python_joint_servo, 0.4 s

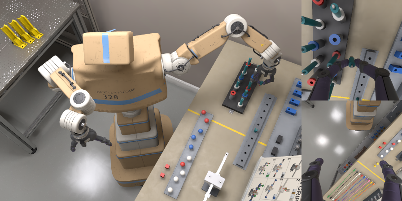R joints 157 -11 -147 67 -64 85 60, 387 -131 1258, 0 0 -100, 0 100 0, 126, tips 0 -74 146, 0 74 147. L joints 29 124 -81 83 -44 34 -47, 35 729 959, 1 1 -100, 41 91 1, 8, tips 0 13 145, 0 -12 146. Torso joints 516. Base. Camera 851 146 2365, -50 -1 -87, 12 99 -8
right.servo_j([2.745, -0.185, -2.559, 1.166, -1.124, 1.483, 1.052])
right.gripper.move(0.126)
right.move_thumb(0.000, -0.074, 0.146)
right.move_index(0.000, 0.074, 0.147)
left.servo_j([0.512, 2.168, -1.422, 1.456, -0.762, 0.592, -0.822])
left.gripper.move(0.008)
left.move_thumb(0.000, 0.013, 0.145)
left.move_index(0.000, -0.012, 0.146)
torso.move(0.516)
base.move(0.000, 0.000, 0.000)

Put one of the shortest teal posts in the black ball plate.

right.servo_j([2.742, -0.188, -2.561, 1.161, -1.122, 1.483, 1.053])
left.servo_j([0.600, 2.293, -1.597, 1.537, -0.703, 0.606, -0.899])
left.gripper.move(0.000)
left.move_thumb(0.000, -0.006, 0.135)
left.move_index(0.000, 0.017, 0.130)
